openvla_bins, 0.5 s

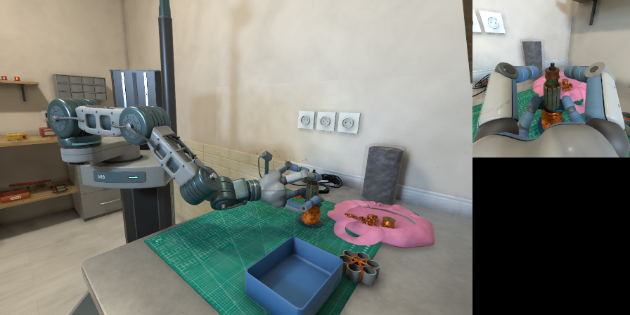R 214 81 675, 97 -6 23, 17 85 -51, 70, tips 0 -44 158, 45 0 157, 0 45 157, -45 0 157. Camera 356, 2 -97 -23

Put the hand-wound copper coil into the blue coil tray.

87 123 122 129 130 140 92 128 132 128 124 128 128 128 124 128 131 128 128
